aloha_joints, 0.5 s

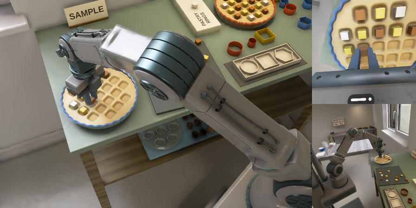R joints -29 47 -28 82 25 57 -15, 647 118 53, 0 1 -100, 16 -99 -1, 16. Torso joints 456. Camera 107 407 829, 40 -43 -81, -73 -68 1
[-0.500, 0.827, -0.492, 1.428, 0.436, 0.992, -0.256, 0.15, 0.456]

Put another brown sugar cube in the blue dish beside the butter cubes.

[-0.496, 0.841, -0.484, 1.431, 0.440, 0.975, -0.258, 0.25, 0.456]
